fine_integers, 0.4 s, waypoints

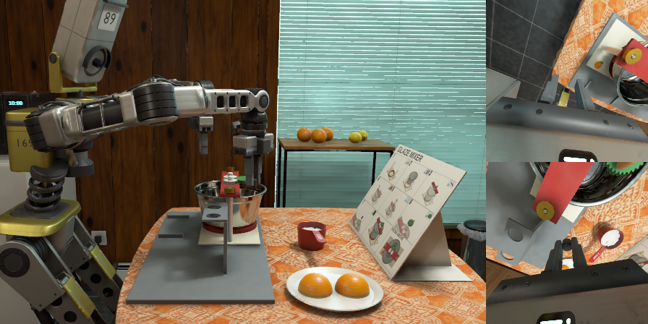R 537 -136 960, 0 1 -100, 69 73 1, 17. L 383 262 974, 0 0 -100, 25 -97 0, 32. Base. Camera 473 -1291 1227, 3 98 -19, 100 -3 1
53682,-13591,96000,11577,29193,115,1750,38305,26166,97430,-31168,-3880,22,3222,0,0,0

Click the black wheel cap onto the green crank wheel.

53299,-3653,99631,14488,27943,-61,20,38296,26172,97399,-31176,-3881,21,3222,-11,3,0
